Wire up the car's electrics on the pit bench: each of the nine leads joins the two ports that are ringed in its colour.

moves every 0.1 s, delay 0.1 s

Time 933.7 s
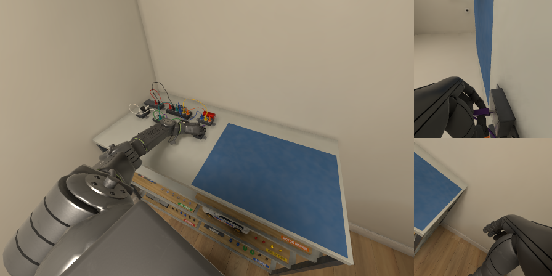C546 R624578226500600500559500581081t513490603i518589604m503590605r489590602l476588586e588564142 L487647408538563568408518535000t509469591i516455592m506462553r491464547l482465542e430596322 E537546

L500497502489503506500t505490495
L499497502489503506500t505491496i502510494
L499498501t504495497i501507496
L499499500496501502500t504495498i501506497r500500501l500500501
Lm500500501l500501501
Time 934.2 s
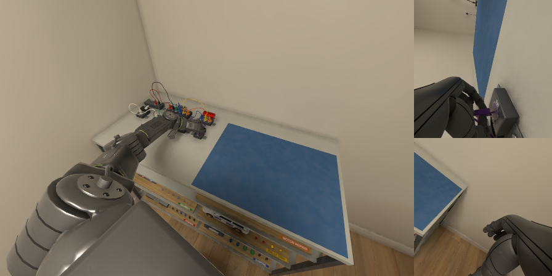C546 R624578226500600500559500581081t513490603i518589604m503590605r489590602l476588586e588564142 L487647408535574558408516535000t510470591i517455593m506462553r491464547l482465542e434592326 E537546

Li500505497
Lr500501501l501501501
hold
L500499499t503493497i500506497m500501501
L500498499l500499500
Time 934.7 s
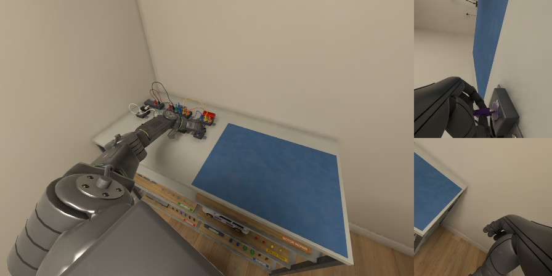C546 R624578226500600500559500581081t513490603i518589604m503590605r489590602l476588586e588564142 L487647408535574557408516535000t510470591i516455593m506462554r491465548l482466544e434592326 E537546

Li501507496m500500499r500499499
L499497499
L499497499
hold
hold
